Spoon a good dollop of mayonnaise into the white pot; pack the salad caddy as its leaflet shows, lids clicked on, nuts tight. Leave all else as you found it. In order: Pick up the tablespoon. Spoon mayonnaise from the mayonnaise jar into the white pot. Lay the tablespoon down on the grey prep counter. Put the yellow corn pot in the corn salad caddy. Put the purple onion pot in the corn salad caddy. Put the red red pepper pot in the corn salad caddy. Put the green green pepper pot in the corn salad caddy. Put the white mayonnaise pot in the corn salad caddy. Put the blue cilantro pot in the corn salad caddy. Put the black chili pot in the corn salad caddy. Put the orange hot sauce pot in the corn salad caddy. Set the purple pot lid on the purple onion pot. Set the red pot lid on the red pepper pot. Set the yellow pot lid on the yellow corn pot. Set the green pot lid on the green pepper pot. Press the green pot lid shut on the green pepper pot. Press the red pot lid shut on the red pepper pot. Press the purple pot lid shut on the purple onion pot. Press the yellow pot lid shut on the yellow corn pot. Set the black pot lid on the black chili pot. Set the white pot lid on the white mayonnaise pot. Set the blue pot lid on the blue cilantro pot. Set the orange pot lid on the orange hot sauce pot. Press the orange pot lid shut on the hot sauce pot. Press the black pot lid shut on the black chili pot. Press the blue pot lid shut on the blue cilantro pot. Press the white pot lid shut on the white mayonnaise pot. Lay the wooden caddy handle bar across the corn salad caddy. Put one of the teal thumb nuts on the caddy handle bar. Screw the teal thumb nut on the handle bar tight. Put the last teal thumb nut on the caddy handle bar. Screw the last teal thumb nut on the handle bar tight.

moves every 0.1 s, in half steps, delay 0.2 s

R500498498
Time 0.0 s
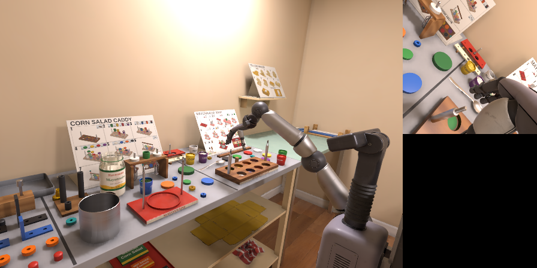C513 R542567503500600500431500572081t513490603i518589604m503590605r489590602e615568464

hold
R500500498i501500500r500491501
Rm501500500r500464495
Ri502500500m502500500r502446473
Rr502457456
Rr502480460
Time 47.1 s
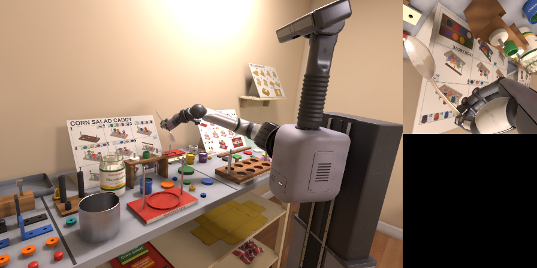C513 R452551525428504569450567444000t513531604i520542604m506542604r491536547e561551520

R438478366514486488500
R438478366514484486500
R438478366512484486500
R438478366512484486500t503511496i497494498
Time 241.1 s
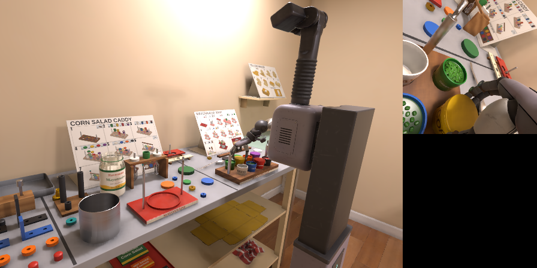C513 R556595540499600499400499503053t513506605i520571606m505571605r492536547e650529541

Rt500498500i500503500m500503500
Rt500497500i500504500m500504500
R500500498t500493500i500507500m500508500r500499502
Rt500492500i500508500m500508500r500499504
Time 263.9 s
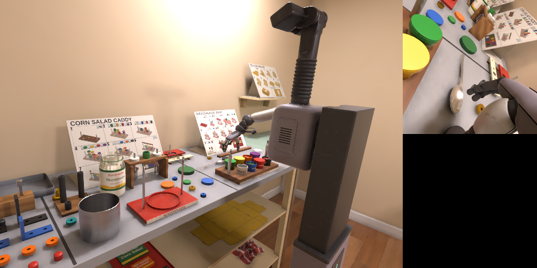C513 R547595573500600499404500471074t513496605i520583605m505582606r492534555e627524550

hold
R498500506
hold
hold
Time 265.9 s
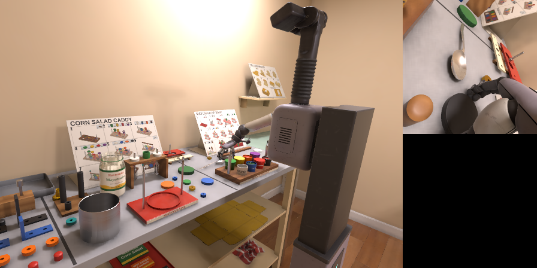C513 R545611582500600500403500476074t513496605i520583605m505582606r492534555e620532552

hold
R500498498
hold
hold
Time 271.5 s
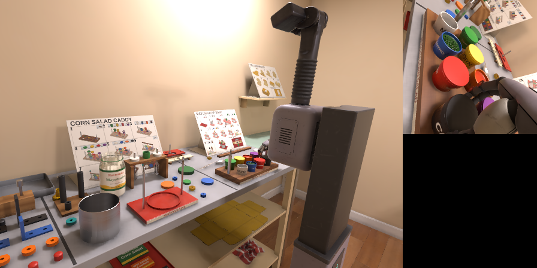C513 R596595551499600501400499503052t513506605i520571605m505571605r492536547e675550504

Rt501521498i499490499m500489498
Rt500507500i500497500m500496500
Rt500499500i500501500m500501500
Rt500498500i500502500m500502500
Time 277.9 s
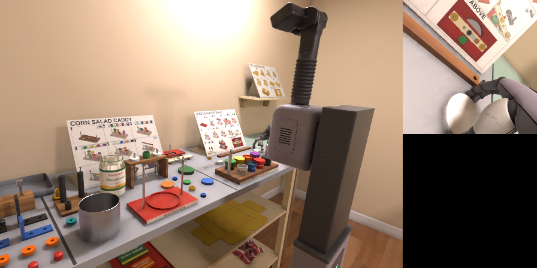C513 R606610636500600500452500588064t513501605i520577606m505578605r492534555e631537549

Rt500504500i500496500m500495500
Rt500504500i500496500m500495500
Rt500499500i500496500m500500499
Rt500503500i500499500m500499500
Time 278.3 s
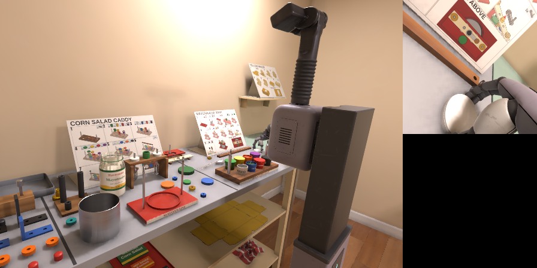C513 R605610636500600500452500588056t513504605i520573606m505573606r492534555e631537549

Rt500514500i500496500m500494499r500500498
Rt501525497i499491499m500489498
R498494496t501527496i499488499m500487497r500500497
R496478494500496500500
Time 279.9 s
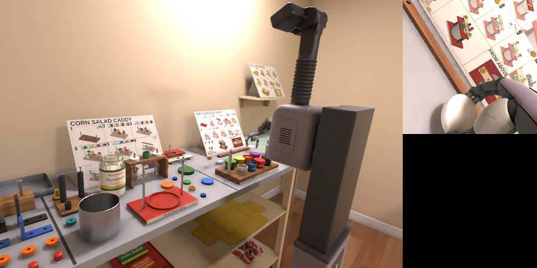C513 R589600623500600500414500551031t514521603i519563605m505564604r492535547e635532548

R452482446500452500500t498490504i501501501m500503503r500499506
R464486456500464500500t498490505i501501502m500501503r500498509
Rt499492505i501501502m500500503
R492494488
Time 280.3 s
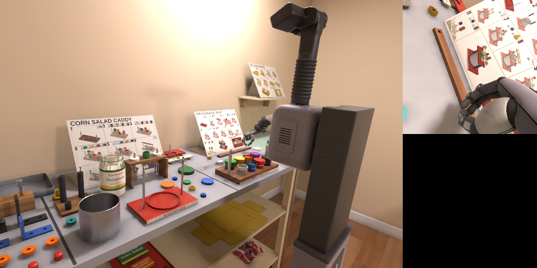C513 R581597616500600500403500526011t514532602i519555604m505555604r492534550e635531548

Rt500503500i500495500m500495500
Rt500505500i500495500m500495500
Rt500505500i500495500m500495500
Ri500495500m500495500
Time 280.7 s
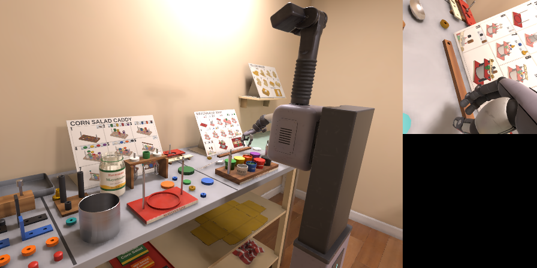C513 R580596614500600500402500520012t513528604i520553605m505552605r492533556e635531548

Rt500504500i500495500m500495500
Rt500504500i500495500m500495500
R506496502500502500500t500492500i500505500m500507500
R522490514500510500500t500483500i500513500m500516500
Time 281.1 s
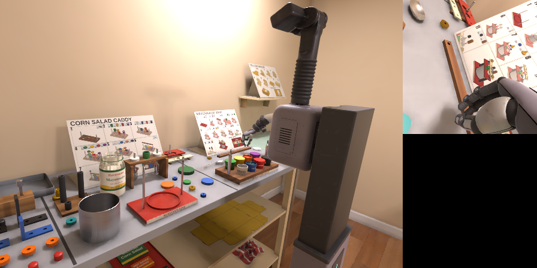C513 R580596614500600500402500520001t513533605i520547605m505546605r492533556e635531548

R542482530500522500500t500475500i500519500m500523500
R568472550500534500500t500473499i500523500m500523500
R586466564500544500500t500476500i500525500m500523500
R594460570500548500500
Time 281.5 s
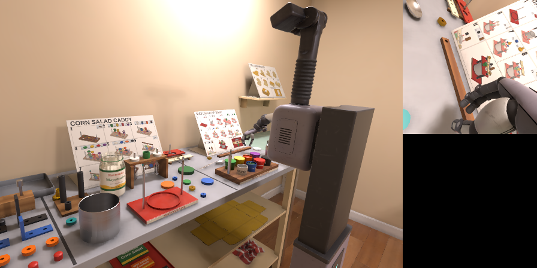C513 R584595617500600500404500526034t513516605i520561606m505563606r492533556e636530548

R592460568500548500500
R578466558500540500500
R558474544502532500500
R534484526
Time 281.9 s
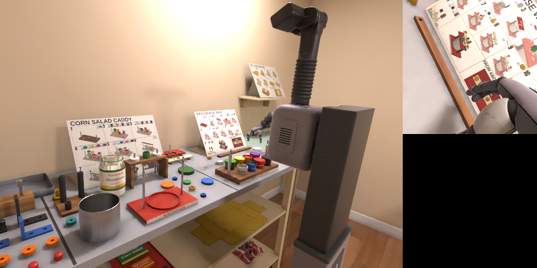C513 R600589629500600499415500552074t513496605i520582606m505582606r492533556e636529548

hold
hold
hold
R500498496
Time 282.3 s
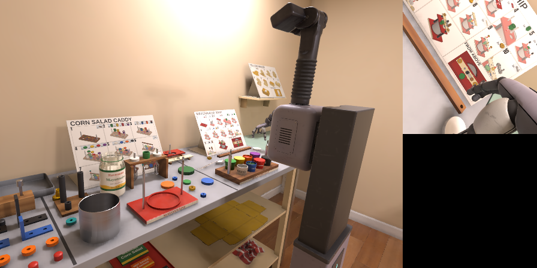C513 R604587632500600500419500559074t513496605i520583606m505582606r492533556e635529548

hold
hold
R498502502500508500500
R496506508500518500500
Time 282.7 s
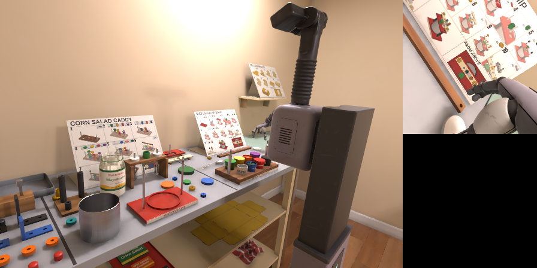C513 R604587632500600500419500559074t513496605i520583606m505582606r492533556e635529548

R494514514500532500500
R494518518500540500500
R492522520500546500500
R492522520500550500500
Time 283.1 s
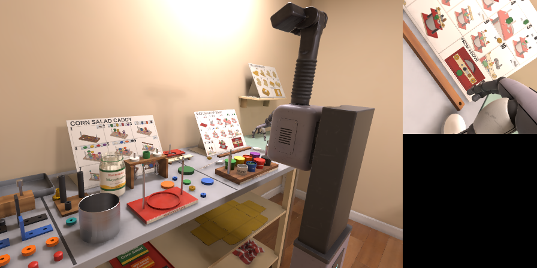C513 R604589634500600500426500568074t513496605i520583606m505582606r492533556e634529548

R492522522500550500500
R492522522500550500500
R492522522500550500500
R492522522500548500500e464508510
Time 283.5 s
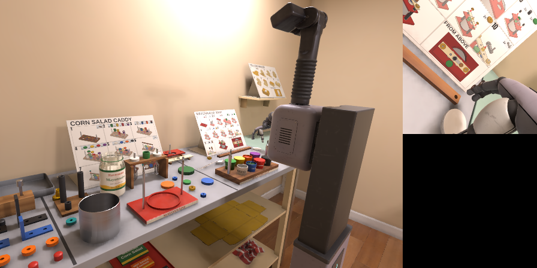C513 R603593638500600499447501585074t513496605i520583606m505582606r492533556e631528549

R494518518502542500500
R494514512502532500500
R496508506502520500500
R498502502
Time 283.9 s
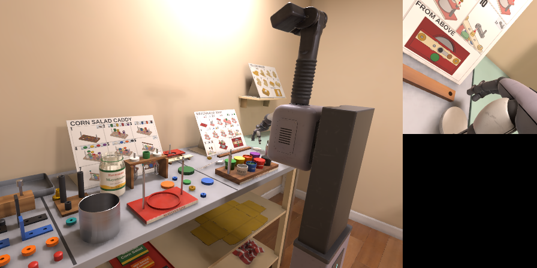C513 R602596641500600499470501596074t513496605i520583606m505582606r492533556e626529551

hold
hold
hold
B500499500
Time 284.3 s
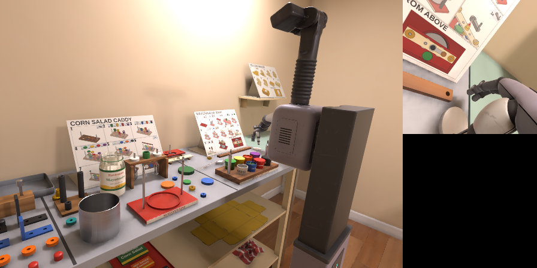C513 R602597642500600500476500597074t513496605i520583606m505582606r492533556e625529551

B500492500
B499483500
B499478500
B499485500
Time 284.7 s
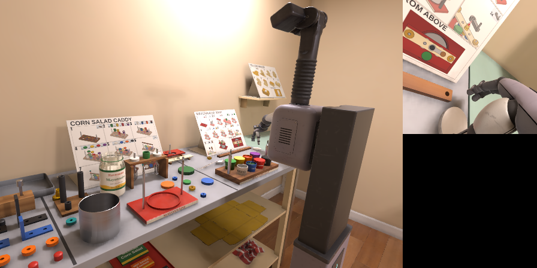C513 R602597643500600500476500597074t513496605i520583606m505582606r492533556e627529553

hold
R492492490500500498500
hold
hold
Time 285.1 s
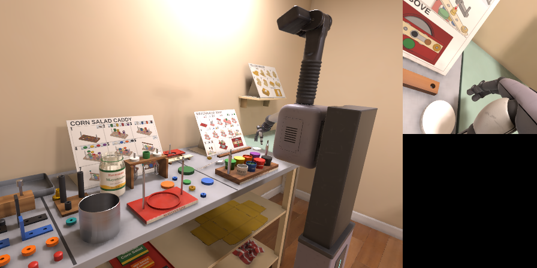C513 R607597647500600500476500597074t513496605i520583606m505582606r492533556e630529556

hold
hold
R498496498
hold
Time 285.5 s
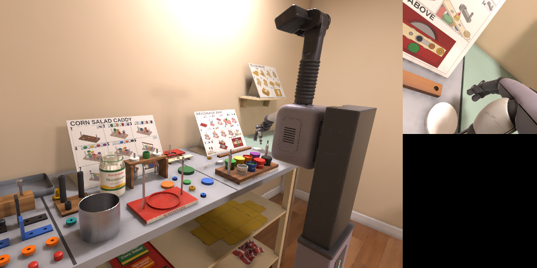C513 R607597647500600499476501597074t513496605i520583606m505582606r492533556e630529556

hold
hold
R500516498
R500534498
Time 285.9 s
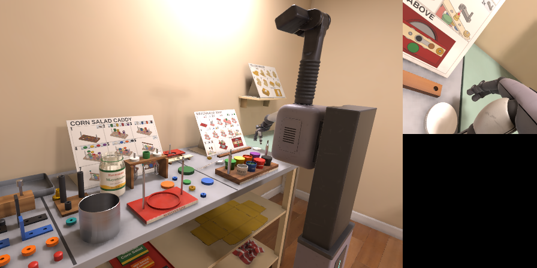C513 R607597647500600499476501597074t513496605i520583606m505582606r492533556e630529556

R498550498
R500558498502500500500
R498556498
R500548496
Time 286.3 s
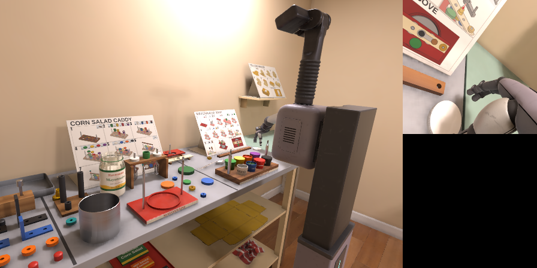C513 R607604647500600499476501597074t513496605i520583606m505582606r492533556e627534556

R500530496
R500516496
hold
hold
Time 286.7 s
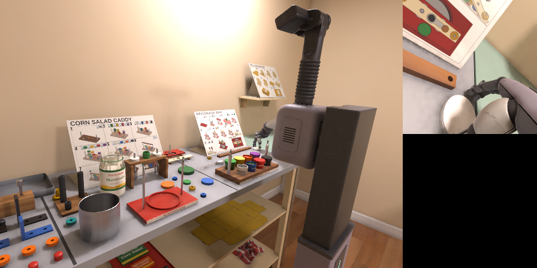C513 R607610647500600500476500597074t513496605i520583606m505582606r492533556e624539556

hold
Rt500503500i500497500m500497500
Ri500496500m500496500
Rt500503500
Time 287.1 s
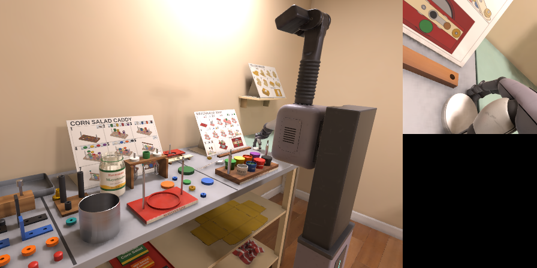C513 R607611647500600500476500597073t513496605i520582606m505582606r492533556e624540556

Rt500503500i500497500m500496500
Ri500497500m500496500
Rt500502500i500497500m500495500
Rt499502500i500497500m500495500
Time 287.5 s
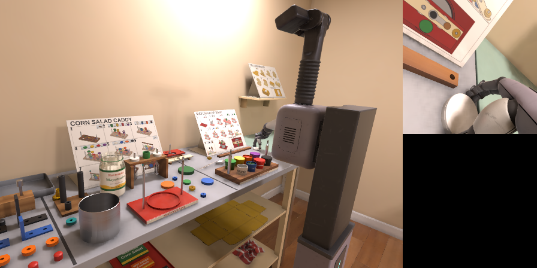C513 R607611647500600500476500597065t513500605i520578606m505578606r492533556e624540556

Ri500497500m500495500
Rt500502500i500497500m500495500
Ri500497500m500495500
Ri500496500m500495500
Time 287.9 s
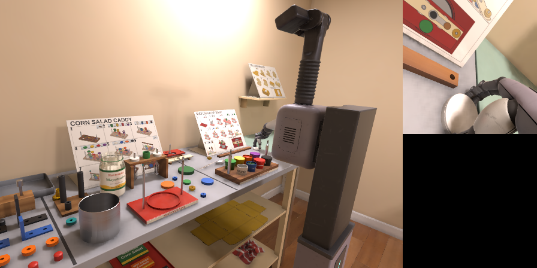C513 R607611647500600500476500597059t512502605i520574606m505573606r492533556e624540556

Rt500497500m500500499
Ri500496500m500501500
Ri500496500
Rt500498500i500496500
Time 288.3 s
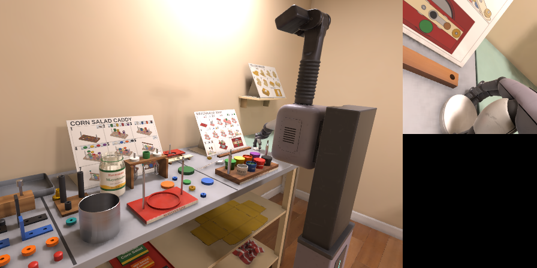C513 R607611647500600500476500597057t513500605i520570606m505570605r492533556e624540556

Ri500500499
Rt500509501i500497499m500495499r500501499
Rt501520501i499492499m500490498r500500497
R500492496t501527499i499488499m500487497
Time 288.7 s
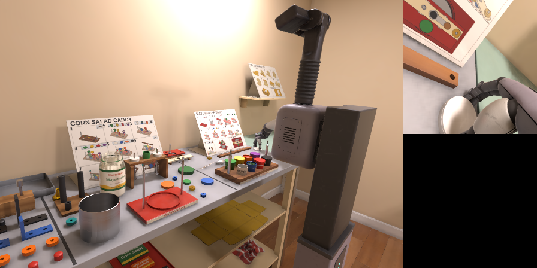C513 R607611647500600500476500597058t513499605i520568605m505570605r492534556e624540556

R498470496i499487499r500500498
R496446492500496500500t501524498i499486498m500489498r500500498
R488434476500484500500t501524498i499485497r500500498
R476438458500470500500r500500498
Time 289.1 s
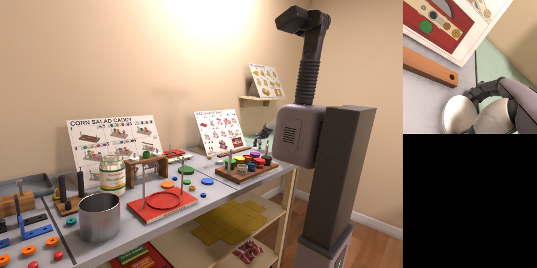C513 R607609647500600500476500597053t513503605i520568605m505568605r492534553e626536556

R466454442500460500500r500500498
R460468434500454500500
R458478430500450500500i498487498r500500498
R458482430500450502500
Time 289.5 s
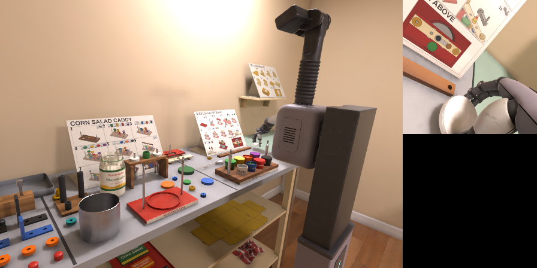C513 R602599640501600500458500591052t512502605i521566605m505567605r492534550e636527554

R458484430500450502500
R458484430498450502500t502525498r500501499
R458484430500450500500
R458484430500450500500
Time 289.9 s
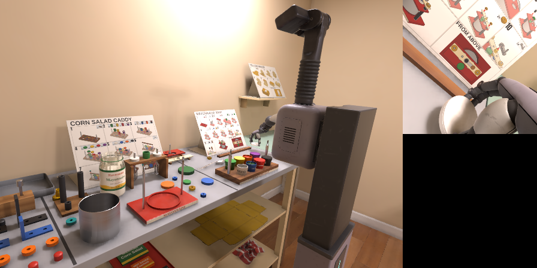C513 R596597629500600500435500576052t512502605i520567605m505567605r492534549e644526551

R458484430500450500500
R458486430498450500500r500501499
R458486428498450500500
R458486426500450500500
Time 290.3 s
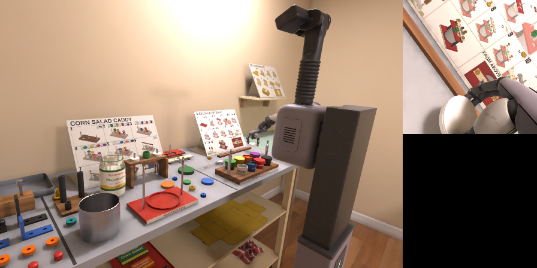C513 R590595620500600500418500558052t513502605i520567605m505567605r492535548e648526549

R460484424500450500500e516510494
R462484422500450500500
R464486420500450500500
R464486418500450500500
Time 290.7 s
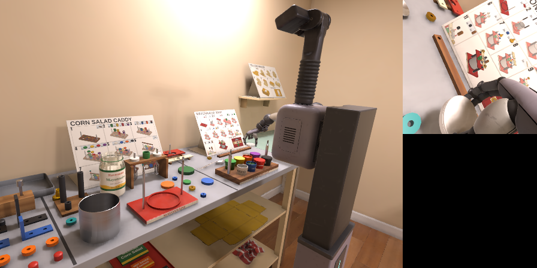C513 R582593607500600500404500530052t513502605i520567605m505567605r492536547e651527548

R464486416500450500500
R466484412498450500500
R468486410498450500500
R468486408498450500500
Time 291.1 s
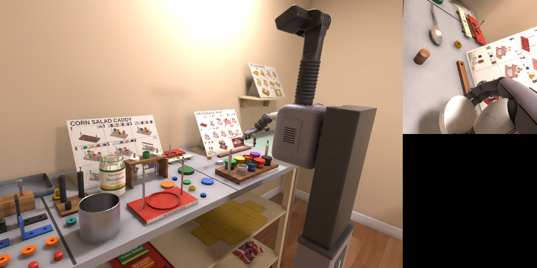C513 R577591594500600501400500502052t513502605i520567605m505567605r492536547e652527547

R468486406500450500500
R468484402500450500500
R470484400500450500500
R472486396498450500500
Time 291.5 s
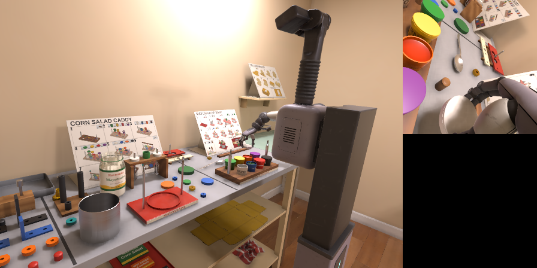C513 R572589581500600500403500478052t513502605i520567605m505567605r492536547e652527547

R474486394498450500500
R474486392500448500500
R474486390500448500500
R474486390500450500500
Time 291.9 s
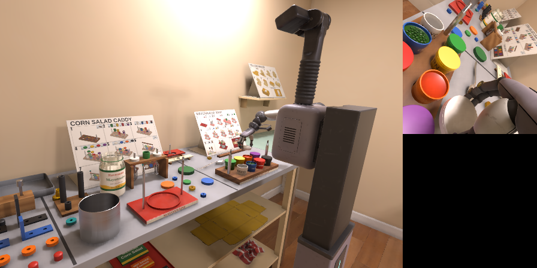C513 R568587564500600500413500452052t513502605i520567605m505567605r492536547e651526548

R474486390498450500500
R476486390498450500500
R476486388500450500500e456490518
R474486388500450500500
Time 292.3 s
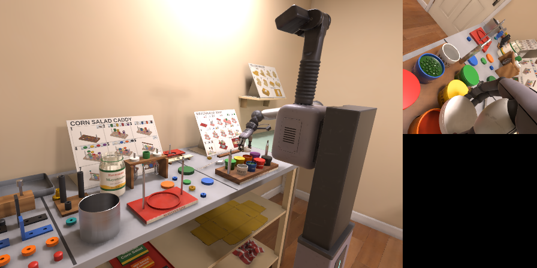C513 R563585545500600500432500426052t513502605i520567605m505567605r492536547e646523550

R474486388500450500500
R474488390498450500500
R476496390498452500500
R478506398498454500500
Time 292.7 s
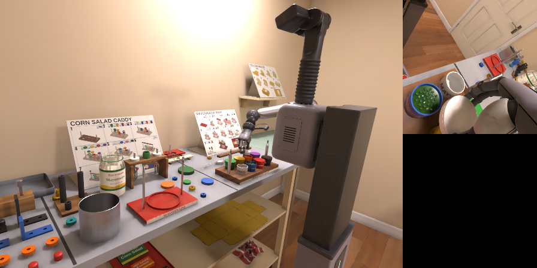C513 R559583529500600500452500412052t513502605i520567605m505567605r492536547e637520553

R484526424500466500500
R490540454
R496536480
R498522494t503525499r500501500
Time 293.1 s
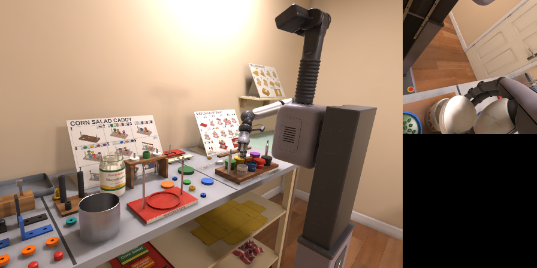C513 R556584514501600500474500403052t513502605i520567605m505567605r492536547e626519556

hold
hold
hold
hold
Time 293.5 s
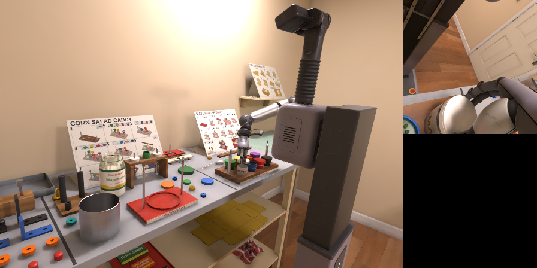C513 R556588513500600500476500403052t514502605i520567605m505567605r492536547e625520556

hold
hold
R500500498t500525499
hold
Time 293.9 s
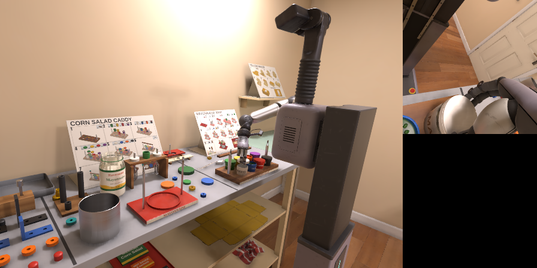C513 R555588513500600500476500403052t514502605i520567605m505567605r492537547e625520556

hold
hold
R496510494
R494520492502500498500
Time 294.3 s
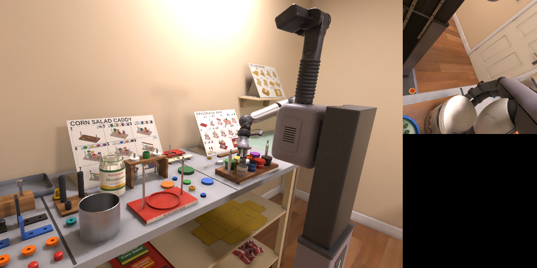C513 R556588513500600500476500403052t513502605i520567605m505567605r492537547e625520556

R494526492
R494526492
R496526494
R498524496
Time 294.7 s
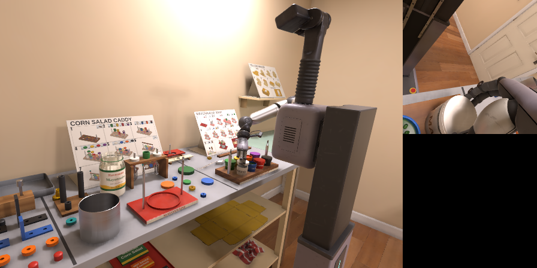C513 R555592512501600501476501403052t513502605i520567605m505567605r492537547e622520556

R500516498
hold
hold
hold
